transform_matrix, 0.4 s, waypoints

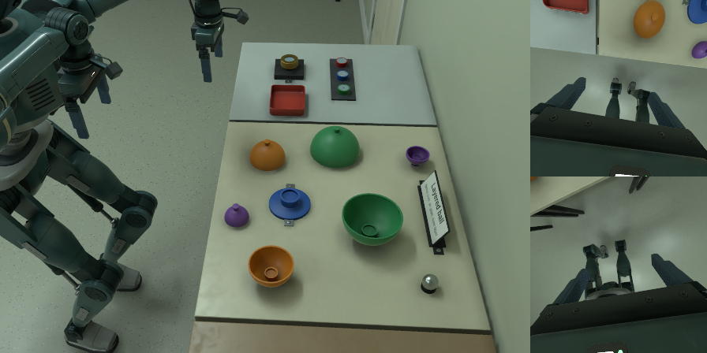R 314 -159 338, 0 0 -100, 0 -100 0, 110. L 483 185 259, 0 0 -100, 0 -100 0, 110. Base. Camera 841 -979 1039, -13 70 -70, 98 17 -2
right matrix: 1.000 0.001 0.000 0.314 0.001 -1.000 0.001 -0.159 0.000 -0.001 -1.000 0.338; gripper: 0.110
left matrix: 1.000 0.000 0.000 0.483 0.000 -1.000 0.000 0.185 0.000 0.000 -1.000 0.259; gripper: 0.110
base: 0.000 0.000 0.000

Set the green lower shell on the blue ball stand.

base: 0.005 0.002 -0.014
